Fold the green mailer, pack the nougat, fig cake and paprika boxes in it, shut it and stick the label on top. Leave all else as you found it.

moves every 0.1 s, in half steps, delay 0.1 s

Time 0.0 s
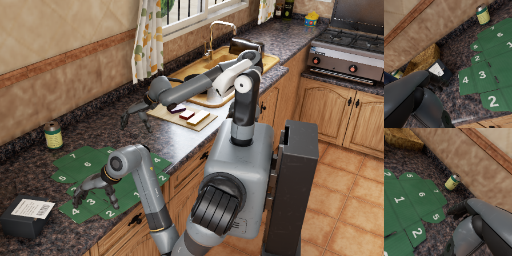C530 R451704605499600500403499524096t517487622i529606624m506607625r482607621e563632609 L435708493500600499597500476096t517513622i529394623m506393625r482393621e500730455

hold
R500494500 L500496500
R500482500e500482500 L500482500e500482500
R500466500e500466500 L500466500e502464500
R500454500e500456500 L502454500e500456500
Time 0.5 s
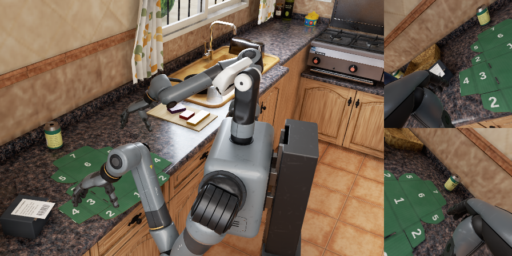C530 R451700606499600500403499524096t517487622i529606624m506607625r482607621e563628609 L435704493500600499597500476096t517513622i529394623m506393625r482393621e500726455

R502446498e502452498 L502448500e493454505
R502450500e502454498 L500448500e493454505
R500456500e500458500 L498456500e498456500
R500460500e498458500 L500460498e502458498
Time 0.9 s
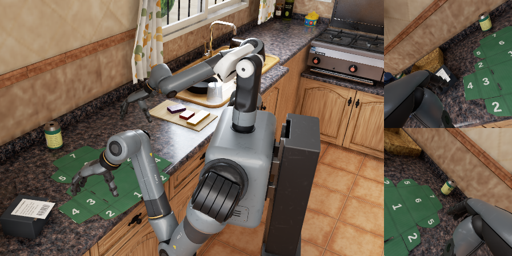C530 R451689605499600500403499524096t517487622i529606624m506607625r482607621e563618609 L435693493500600499597500476096t517513622i529394623m506393625r482393621e499717456

R500458500e500458500 L500460498e502458500
R500464500e498462502 L500464500e505462497
R500478500e497472505 L500478500e509470492
hold
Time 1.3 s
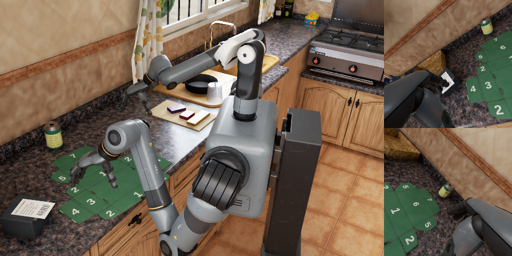C530 R451682605499600500403499524096t517487622i529606623m506607625r482607621e563610609 L435686493500600499597500476096t517513622i529394623m506393625r482393621e500708455

hold
hold
hold
L502498500
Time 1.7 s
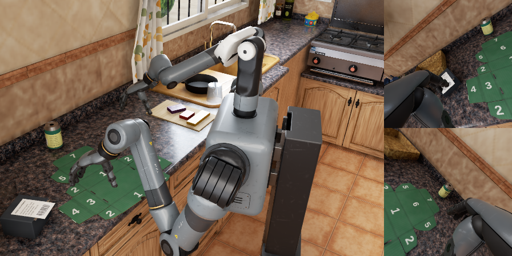C530 R451682606499600500403500524096t517487622i529606623m506607625r482607621e563610609 L435686493500600499597499476096t517513622i529394623m506393625r482393621e500708455

hold
Le489500484
hold
hold
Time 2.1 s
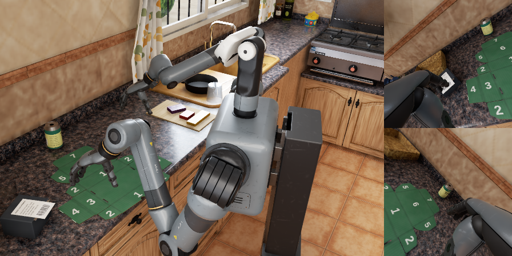C530 R451682606499600500403499524096t517487622i529606623m506607625r482607621e563610609 L435686493500600499597500476096t517513622i529394623m506393625r482393621e499708453

hold
hold
hold
B495500492
B485500477
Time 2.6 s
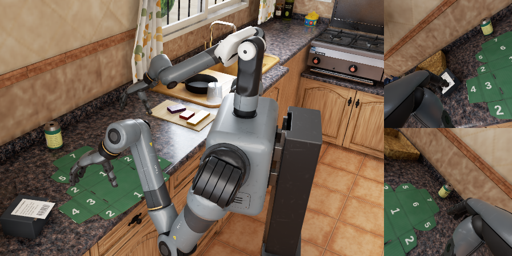C530 R452682606500600500403500525096t517487622i529606623m506607625r482607621e564610609 L436686493500600499597499476096t517513622i529394623m506393625r482393621e500708453

R506498499 L504498501 B474501458
R515494501 B465502443
B460502436
R510496500 B459502438
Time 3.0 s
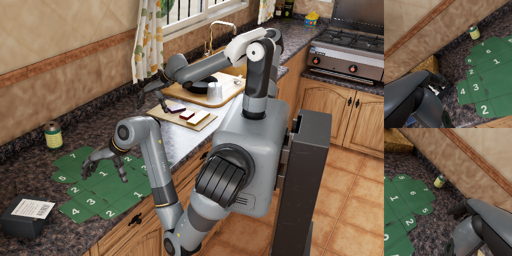C530 R479683615500600500407500537096t517487622i529606623m506607625r482607621e596610602 L448686505501600499593499463096t517513622i529394623m506393625r482393621e508708457

B463502444
R491500496 B471501455
B483501473
R490502502
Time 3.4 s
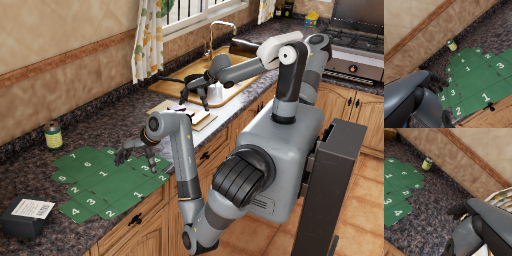C530 R517682619499600500414499551096t517487622i529606623m506607625r482607621e623609591 L469686516500600499586500449096t517513622i529394623m506393625r482393621e517708460

R488504502 L490504502
hold
hold
hold
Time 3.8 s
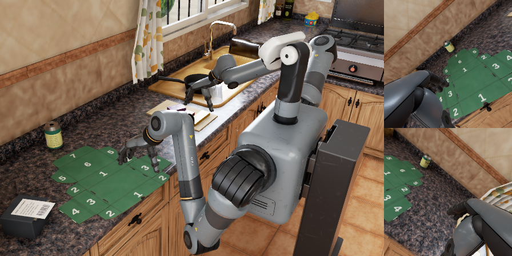C530 R514683620500600500414500551096t517487622i529606623m506607625r482607621e623610591 L466687517500600499586499449096t517513622i529394623m506393625r482393621e517708460

hold
hold
hold
hold
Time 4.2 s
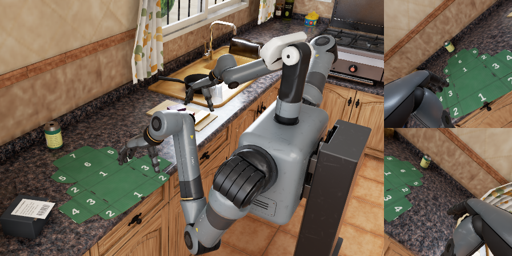C530 R515682620499600500414499551096t517487622i529606623m506607625r482607621e623610591 L467686517500600499586500449096t517513622i529394623m506393625r482393621e517708460

hold
hold
R500500500
R496506501
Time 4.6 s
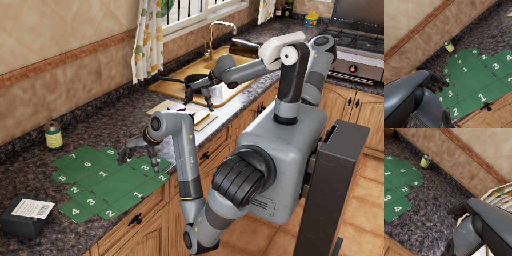C530 R515682620499600500414499551096t517487622i529606623m506607625r482607621e623610591 L467686516500600499586500449096t517513622i529394623m506393625r482393621e517708460

R492514500500498500500
R488520500
R485526499
R481530498502498502500
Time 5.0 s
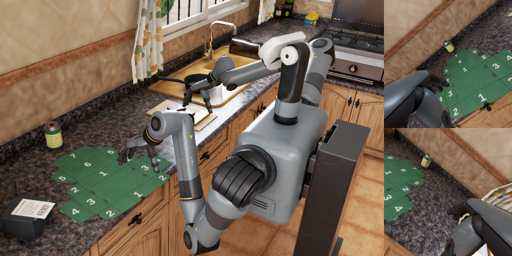C530 R513686620499600500414499551096t517487622i529606623m506607625r482607621e622617595 L467686517500600499586500449096t517513622i529394623m506393625r482393621e517708460

R476536495
R474542493502498502500
R470546492
R465550487501498504500
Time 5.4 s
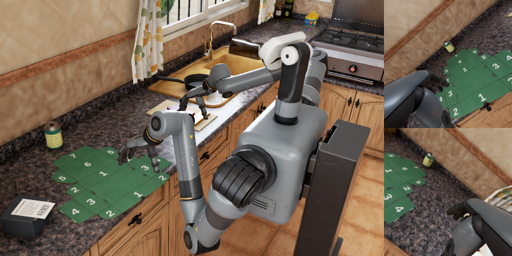C530 R507695618498600501413498549096t517487622i529606623m506607625r482607621e619632600 L467686517500600499586500449096t517513622i529394623m506393625r482393621e517708460

R462554481503500504500e474594513
R460556475503502504500e471606508 Le500500500
R458556472503504505500e471606500
R456554464503504505500e465608491
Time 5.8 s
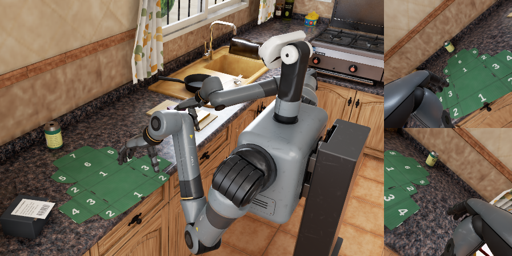C530 R498707614495600503414494550096t517487622i529606623m506607625r482607621e613653602 L467686517500600499586500449096t517513622i529394623m506393625r482393621e517708460

R455550458503504505500e462606481
R454550452503506505500e458606472
R454546446503508505500e456602462
R455538440501510506500e454596454
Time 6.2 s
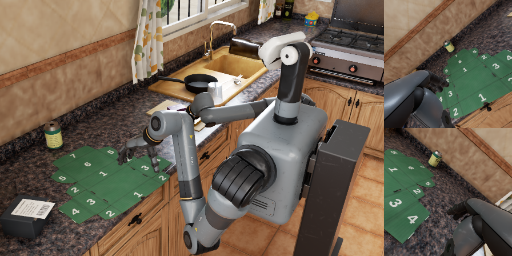C530 R488718604492600505416490554096t517487622i529606623m506607625r482607621e604676596 L467686517500600499586500449096t517513622i529394623m506393625r482393621e517708460

R457532437501510506500e454590446
R460528435501510506500e456582442
R464520434501512506500e457572437
R467512435501512506500e459562437
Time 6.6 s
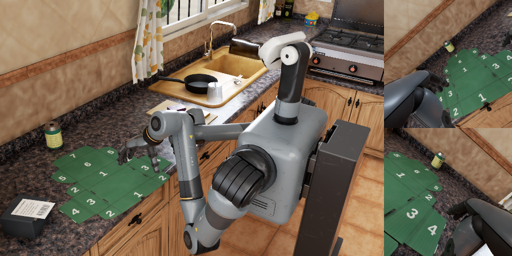C530 R481723592488599506421487560096t517487622i529606623m506607625r482607621e594694584 L467686517500600499586499449096t517513622i529394623m506393625r482393621e517708460

R469506437501510506500e461552437
R474504440501510504500e463544438
R478498443499510504500e468536441
R482496451499510504500e471528449
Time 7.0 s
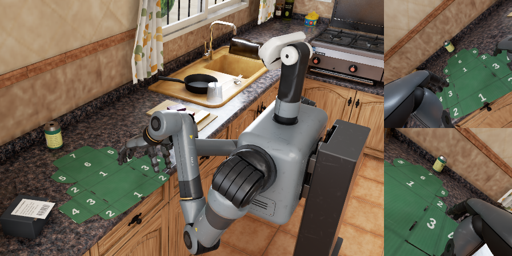C530 R474724578485599507427484566096t517487622i529606623m506607625r482607621e586704570 L467686517500600499586500449096t517513622i529394623m506393625r482393621e517708460

R485494458499508504500e477522456
R489494465498506502500e480516463
R491496475500504502500e484510473
R494496483e490506482
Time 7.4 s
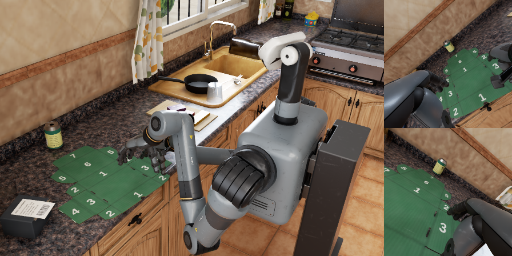C530 R471723569483598508431483571096t517487622i529606623m506607625r482607621e582707562 L467686516500600499586500449096t517513622i529394623m506393625r482393621e517708460

R498498490500502500500
hold
hold
R500500502 L476530505503500504500e483508456
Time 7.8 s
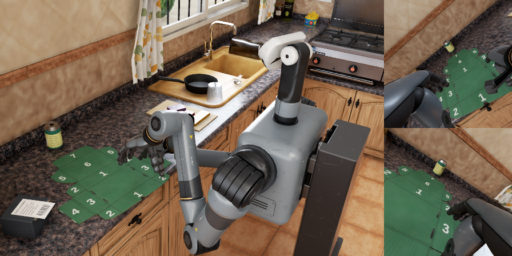C530 R471723568483598508432483571096t517487622i529606623m506607625r482607621e581708561 L467686516500600499586500449096t517513622i529394623m506393625r482393621e517708460

L451560510507500505500e467510415
L441574510509500504500e459504400
L440574508509498506500e470500414
L441574510509498506500e494502438
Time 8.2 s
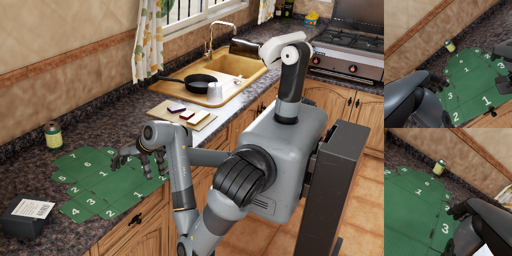C530 R470723568483598508432483571096t517487622i529606623m506607625r482607621e581708561 L456700519496600504586506449096t517513622i529394623m506393625r482393621e509709442

L444572513509500506500e508504460
L443572511509500506500
R500500502 L441572510510500508500
R498500500500498500500 L441574510510498508500
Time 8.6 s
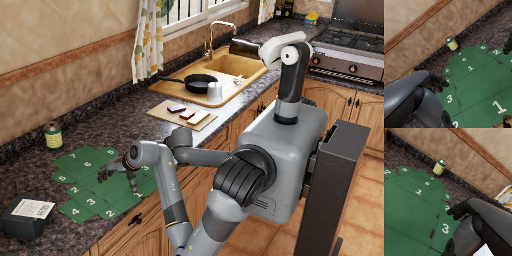C530 R471723569483598508432483571096t517487622i529606623m506607625r482607621e581707561 L443716522492599510586512450096t517513622i529394623m506393625r482393621e511710436

L445568509509498506500
L467544507
L488516502
L500502500502500502500
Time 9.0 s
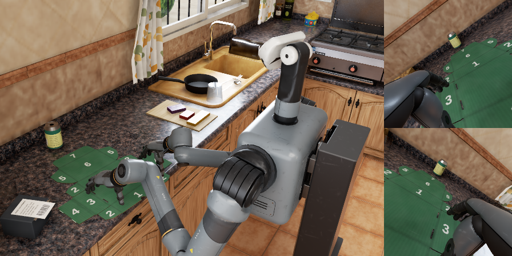C530 R470723569483598508431483571096t517487622i529606623m506607625r482607621e581707561 L435725523489598514586516451096t517513622i529394623m506393625r482393621e511710435

hold
hold
hold
Lt517491502i501493497m500497500
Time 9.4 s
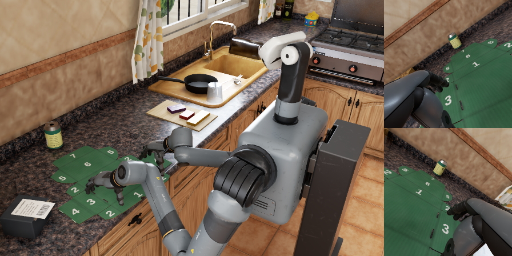C530 R471723568483598508431483571096t517487622i529606623m506607625r482607621e581707561 L436725523489598515585517451096t517513622i529394623m506393625r482393621e511710434

Lt548462497i502482491m500484497r499493497
Lt560431480i503470480m500468489r498480491
Lt540411460i503471477m500467485r497474486
Lt499416454i502481484m500471481r497473482
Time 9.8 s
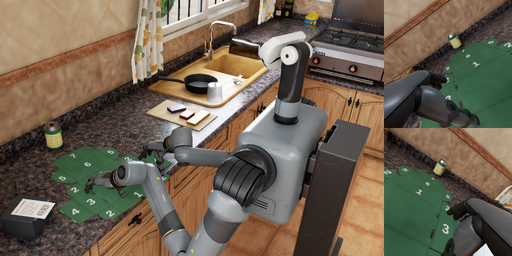C530 R471723568483598508431483571096t517487622i529606623m506607625r482607621e581707561 L436725523489598515585517451080t573468614i532372611m506370619r481380616e511710434

Lt479445468i501493493r498485489
Li500496495m500491491r499490491
Li500498497r499495494
Lt495497499
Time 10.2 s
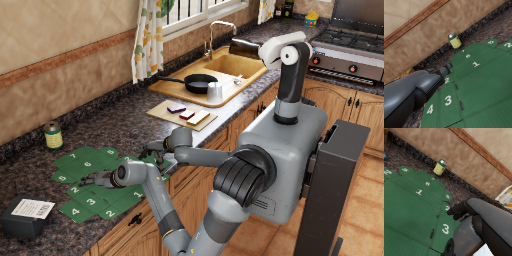C530 R471723568483598508431483571096t517487622i529606623m506607625r482607621e581707561 L436725523489598515585517451028t561398574i533359598m506348603r478359601e511710434

Rt517509502i501507497m500503500r500501500 Lt499500500
Rt548538497i502518491m500516497r499508497 Lr500499499
Rt560569480i503530480m500532489r498520491 Lt499500500
Rt540589460i503529477m500532485r497525486
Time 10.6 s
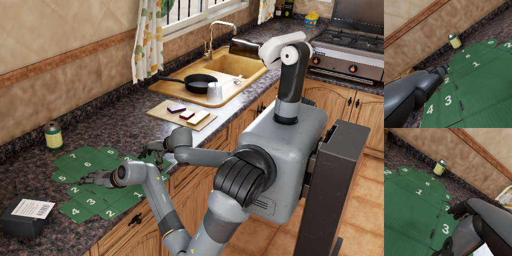C530 R471723568483598508431483571094t548506624i530617618m506617624r482611620e581707561 L436725523489598515585517451028t559398574i533357596m506347601r478356597e511710434

Rt499584454i502519483m500529481r497527481 Lt499499500
Rt479555468i501507493
Ri500504496m500510491r499511490
Rr499505495
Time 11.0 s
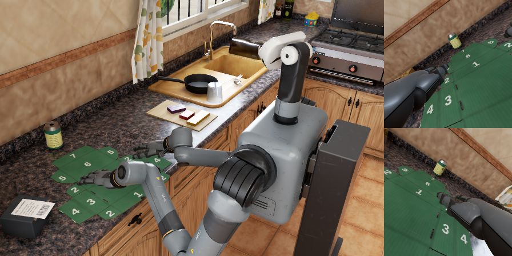C530 R471723568483598508431483571029t563601575i533641599m506652603r478642600e581707561 L436725523489598515585517451028t559397574i533357596m506347601r478356597e511710434

R499504504t495503499 L494502501
R492522530t499500500i500502497 L468522502
R483542557 L442542504t501500500
R477552570t500500499 L427552504
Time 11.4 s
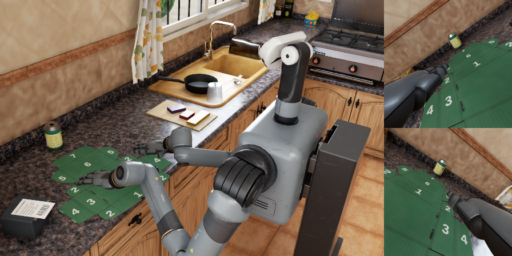C530 R469727574483598508431483571029t559603574i533642597m506653602r478644597e581707563 L429730523489598515585517451028t559397574i533357596m506347601r478356597e509709436

R477554570t499501500i500501498 L425554505
R482554561i500501498 L435554503t497499500
R488552549500502502500i500501498 L447550500
R493542528 L469540500500500502500
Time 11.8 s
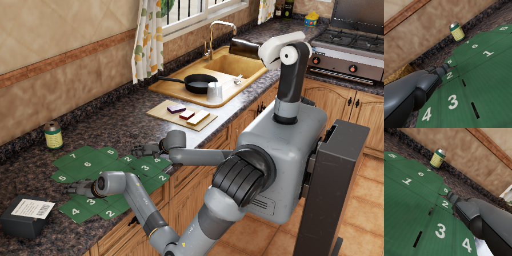C530 R464739588483598508432483571027t558603574i533641599m506653602r478644597e580705565 L415741524489598515585517451028t559397574i533357596m506347601r478356597e502706440

R498530509 L490532500t501500500
R500524500 L500526500t501500500
R502522500 L502524498
R502514500 L502516500t501500500
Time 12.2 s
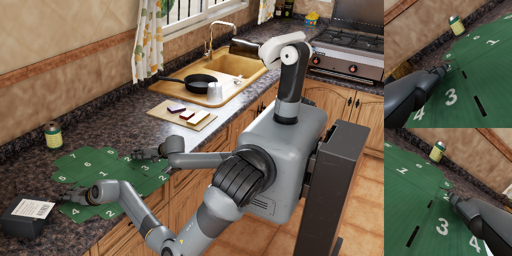C530 R464745589483598508432482571027t558603574i533641599m506653601r478644597e580706564 L414747524488598515585518451029t559397574i533357596m506346600r478355596e502706441

Rm500501499
Rm500501499 Lm500502503
Ri500502497m500501499 Lt497499500r500502502
R502506498 L504506497t497499500i500501502m500503504r500502503
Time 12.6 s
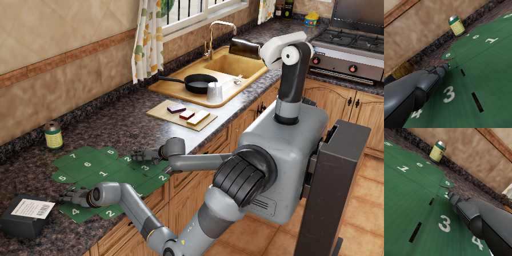C530 R464745589482598508432481571029t558603574i533642598m506655600r478645597e580706564 L414747524487598515585519451030t560398574i533357595m506345599r478354595e503707441

R511506492i500501497 L514506487t499500500
R521506484i500501497r500499500e520504500 L526506478m500504504r500503503
R528504478i500501497m500499501r500499500 L533504473i500501500m500504505r500502502
R528504478i500500497r500499501 L535504473497498496500i500501501r500502502
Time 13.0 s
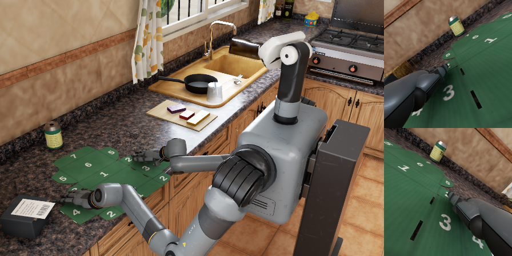C530 R467746587482598509432481571029t558603574i533643597m506655599r478645596e584707564 L417747522487598516585519451029t558397574i533356596m506346600r478355596e506708437

R521504484498498498500r500499502 L534506477499496496500i500500499m500504505r500503503
R516504491498496498500 L534506479499494496500t499499500i500501502m500503503e526508478
R520504490498494498500i500500497m500498502 L542506475497492496500i500501501r500503504
R531502483498492498500i500499502 L553506467497490496500m500503503
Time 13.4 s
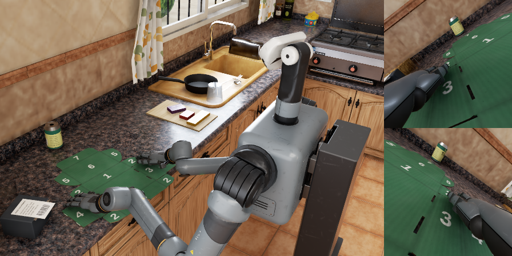C530 R472746584482598508430482569029t558603574i533643594m506655598r478646595e589707563 L425747516486598515587519454029t558397574i533356596m506346600r478355596e513710432

R540502478500488498500m500496504 L558506466499488496500i500503503m500505505
R544502477500486498500i500500503m500495505 L560506465499488496500t501500500i500503503
R541504480498488498500i500498503 L556508466499490494500i500499498
R531504483497492496500i500499502m500496504r500498502 L551510469497492495500m500504504
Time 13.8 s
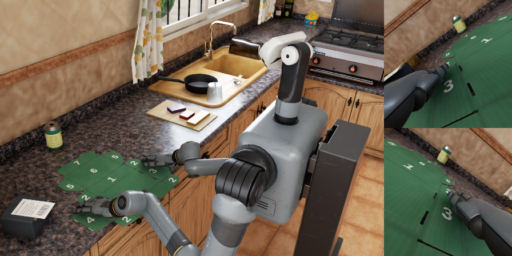C530 R480746579481598507424481562028t558603574i533643596m506653600r478645596e598707564 L437746509485598515590520461027t559397574i533359599m506348602r478356598e526713427

R522504487497494496500m500497503 L538510476497492495500t498500500i500498496m500503503r500502502
R515506491i500501500r500497502 L527510482t499500500i500498496
Ri500500501r500497503 Lt499500500i500498496m500503504r500502502
Ri500500501m500498503 Li500498496r500502501
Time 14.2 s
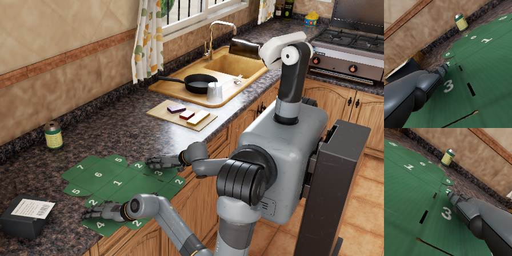C530 R483745578481598506422481560029t558603574i533643596m506653600r478644596e602707564 L443747506484598514591520463028t558397574i533358598m506347601r478356597e532713424

Ri500501499r500497504 L504508497i500499496m500504505r500502502
R502506500498500498500i500500499 Li500499495
Rm500496505 Li500499496r500503503
Li500500501r500503503
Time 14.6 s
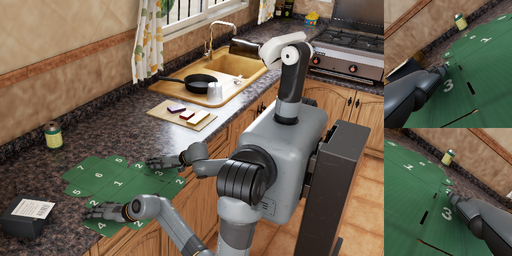C530 R483745578481598506422481560029t558603574i533643596m506653601r478644597e602706564 L443747506485598513591519463028t558397574i533357594m506346601r478356597e532713424

R500502500i500500501m500496505 L500504498i500498500
R502482500m500496505e496494513 L502484498i500500502r500503503
R502460500495500497500 L505464503i500501502r500503504
R502446508489496498500i500499500m500499501r500499500 L516456527496500493500r500500501
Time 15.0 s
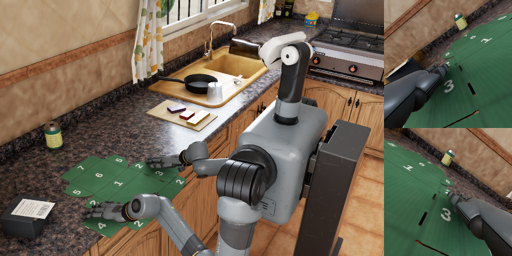C530 R484741578482598505422482560027t558603574i533643597m506650605r478642600e602706566 L444743506486598513591518463027t558397574i534356595m506350605r478358599e532713424

R503444516483492497500m500502497r500502498 L529458555494504489500m500498497r500498498e458500527
R507448523475490497500i500500499m500503496 L539466572489506488500m500496496e443498532
R507452525469488496500r500502498 L542470577489508488500r500498498e438494539
R507454527469486496500 L544470579489508488500e438492545
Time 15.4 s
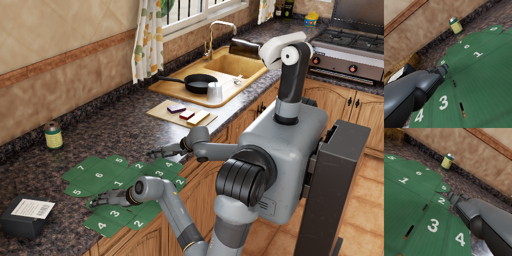C530 R485732580483598490418492557027t558603574i533642596m506652603r478644598e602701573 L450736518493599508591509460028t558397574i533357596m506348602r478357598e521712432

R507454527469486498500 L544470577489508488500e432486548
R509456527467486498500 L546472578489508488500m500500499e431480555
R509454525467486498500 L544470579491508487500e437474562
R509456525467486497500 L544470579491508487500m500500499e435468564
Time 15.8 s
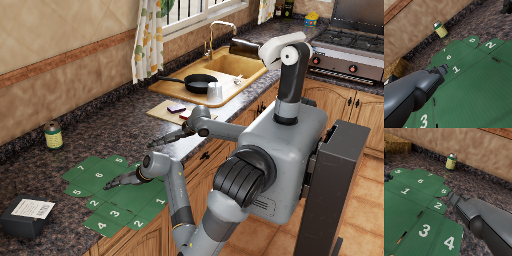C530 R487721586488593466413506548028t558603574i533643596m506652602r478644597e602695581 L460730534502600500589498455028t558397574i533357596m506347602r478355597e507708444

R507456527467486497500 L541474573491506487500e435462560
R507456525467486497500 L525484544495504493500e457472537
R507458523469488498500
R504472511482492500500
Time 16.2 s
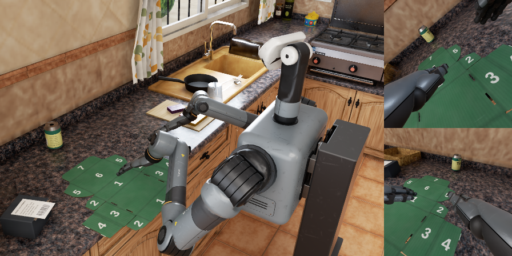C530 R489712591495582443408519535028t558603574i533643596m506652602r478644597e598690587 L467726547508599495587490452028t558397574i533357596m506347601r478355597e498703452

R502490502
hold
L500500500
hold
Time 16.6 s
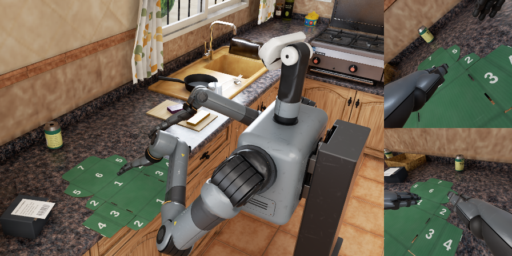C530 R489709591496579439408520532028t558603574i533643596m506652602r478644597e598690587 L467726546509600495587490452028t558397574i533357596m506347601r478355597e498703452

hold
Lt503502501i500502502m500500501
Lt518518511i499510510m500506507r500502502
Lt522547529i498517516m500521516r501509509
